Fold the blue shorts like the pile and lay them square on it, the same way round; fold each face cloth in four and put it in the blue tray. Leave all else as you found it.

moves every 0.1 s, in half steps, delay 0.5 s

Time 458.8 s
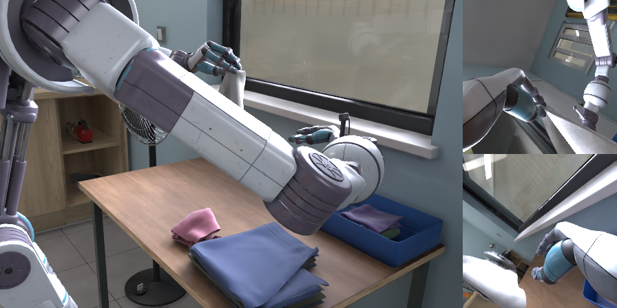C518 R558588573417517553553500585034t522531653i530585655m506585654e538570421 L507542588587532463494582557000t521454655i530436655m506439654e354515644

hold
hold
hold
hold
hold
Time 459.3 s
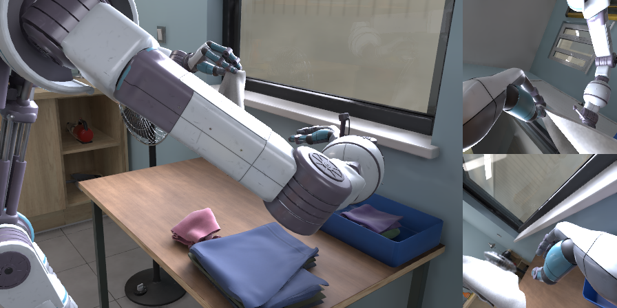C518 R558588573417517553553500585034t522531653i530585655m506585654e538570421 L507542588587532463494582557000t521454655i530436655m506439654e354515644

hold
hold
hold
hold
hold
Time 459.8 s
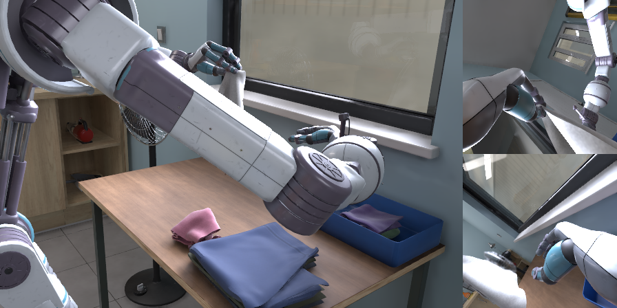C518 R558588573417517553553500585034t522531653i530585655m506585654e538570421 L507542588587532463494582557000t521454655i530436655m506439654e354515644

hold
hold
hold
hold
hold
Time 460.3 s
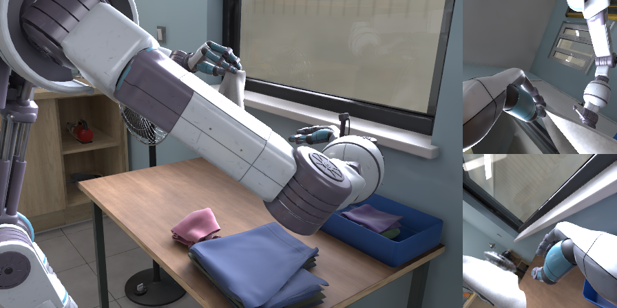C518 R558588573417517553553500585034t522531653i530585655m506585654e538570421 L507542588587532463494582557000t521454655i530436655m506439654e354515644

hold
hold
hold
hold
hold
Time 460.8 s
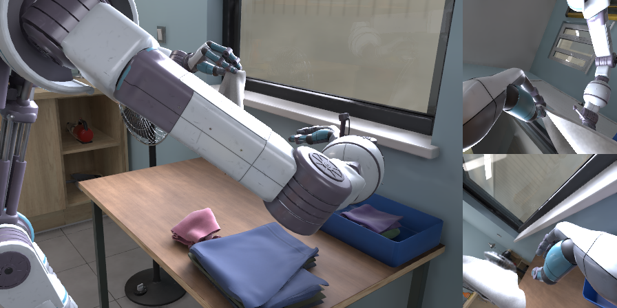C518 R558588573417517553553500585034t522531653i530585655m506585654e538570421 L507542588587532463494582557000t521454655i530436655m506439654e354515644

hold
hold
hold
hold
hold
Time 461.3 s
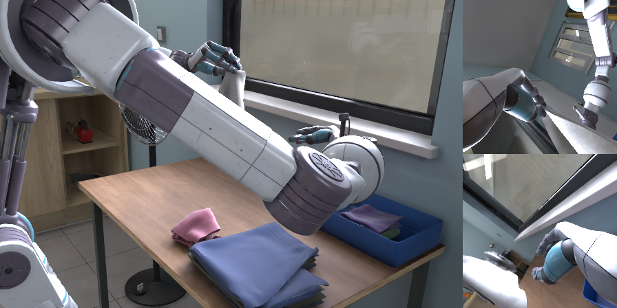C518 R558588573417517553553500585034t522531653i530585655m506585654e538570421 L507542588587532463494582557000t521454655i530436655m506439654e354515644

hold
hold
hold
hold
hold
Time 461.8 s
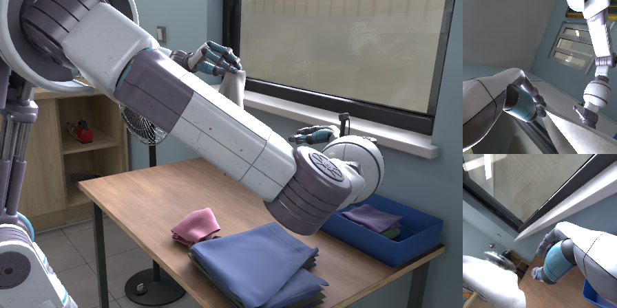C518 R558588573417517553553500585034t522531653i530585655m506585654e538570421 L507542588587532463494582557000t521454655i530436655m506439654e354515644

hold
hold
hold
hold
hold
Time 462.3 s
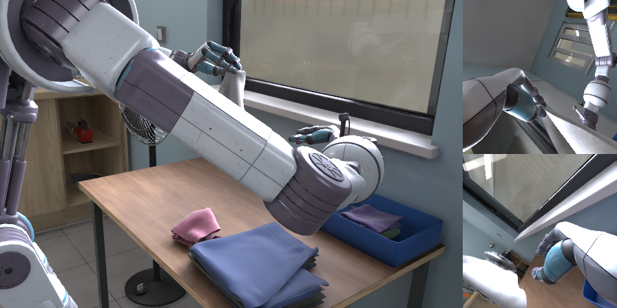C518 R558588573417517553553500585034t522531653i530585655m506585654e538570421 L507542588587532463494582557000t521454655i530436655m506439654e354515644

hold
R498500497t500502500i500499500m500499500 L502500499500496500500
R494500494t500504500i500496500m500496500 L504500500500490500500
R491500492499502498500i500498500m500499500 L506500499500486500500
R489498488500504500500t500507499i500496499m500499500 L507498501502484499500
